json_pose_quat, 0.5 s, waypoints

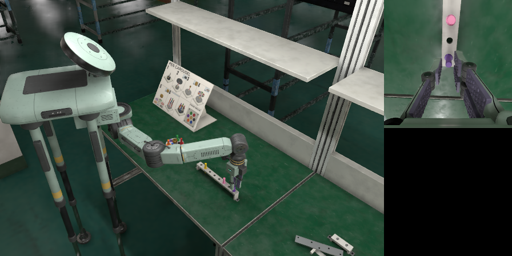R 687 -437 883, 0 0 -100, 89 45 0, 20. Base. Camera 199 -1408 2013, 22 77 -60, 96 -28 0
{"arm": {"position": [0.687, -0.437, 0.883], "rotation": [0.001, -0.525, -0.851, 0.002], "gripper": 0.020}, "base": [0.000, 0.000, 0.000]}

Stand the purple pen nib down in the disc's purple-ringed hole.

{"arm": {"position": [0.687, -0.437, 0.873], "gripper": 0.007}}
